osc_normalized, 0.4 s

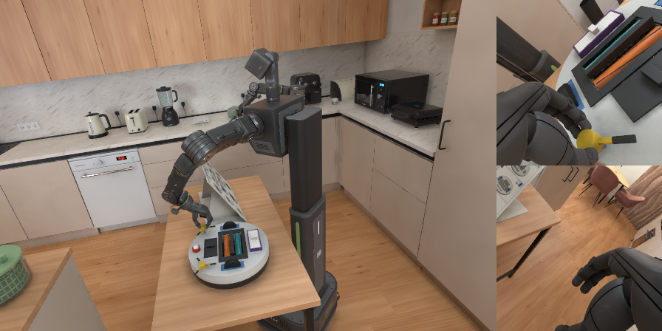R 531 -351 1169, 0 0 -100, 50 86 0, 45, tips 13 10 104, 20 68 105, 6 68 105, -8 34 56, -18 33 50. L 138 466 948, 1 1 -100, 69 72 1, 17, tips 12 -23 104, 20 -52 105, 6 -52 105, -9 -36 47, -18 -35 42. Base. Camera -694 1095 1661, 60 -69 -41, -78 -61 -11

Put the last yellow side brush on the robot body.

[0.000, 0.000, 0.000, 0.000, 0.000, 0.000, -0.13, 0.000, 0.000, 0.000, 0.000, 0.000, 0.000, 0.000, 0.000, 0.000, 0.000, 0.000, 0.000, 0.000, 0.000, 0.000, -0.004, 0.003, -0.002, -0.009, 0.009, -0.010, 0.96, 0.000, 0.000, 0.000, 0.000, 0.000, 0.000, 0.000, 0.000, 0.000, 0.000, 0.000, 0.000, 0.000, 0.000, 0.000, 0.000, 0.000, 0.000]
